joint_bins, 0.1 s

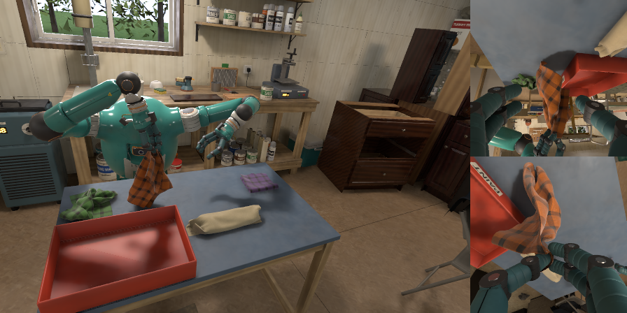R joints 133 49 -51 92 107 -102 -69, 482 0 263, 9 28 -95, -87 50 6, 0, tips 0 -6 142, 12 7 145, -12 6 144. L joints 117 113 -69 121 -33 60 37, 433 207 205, 15 -75 -65, 99 15 6, 66, tips 0 42 145, 12 -41 146, -12 -41 146. Torso joints 322. Base. Camera 1330 -113 689, -79 40 -46, 40 91 11

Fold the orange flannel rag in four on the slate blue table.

129 127 131 124 129 127 117 0 128 128 128 128 128 128 128 128 128 127 129 127 127 132 127 126 137 128 129 128 128 128 128 128 128 128 128 128 128 128
